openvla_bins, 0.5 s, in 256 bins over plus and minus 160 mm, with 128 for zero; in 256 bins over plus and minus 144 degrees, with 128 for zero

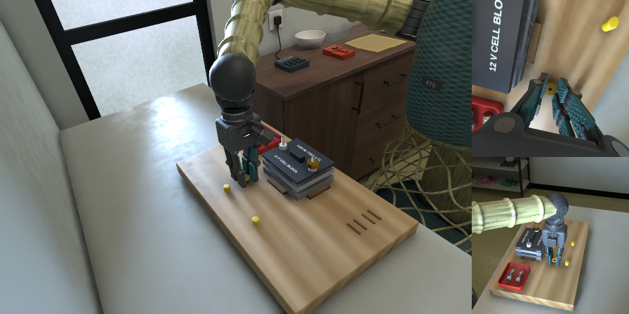R 19 38 694, 11 80 59, -84 39 -37, 20. Camera 504, -11 -80 -60

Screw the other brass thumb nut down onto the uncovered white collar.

142 66 89 128 128 128 0
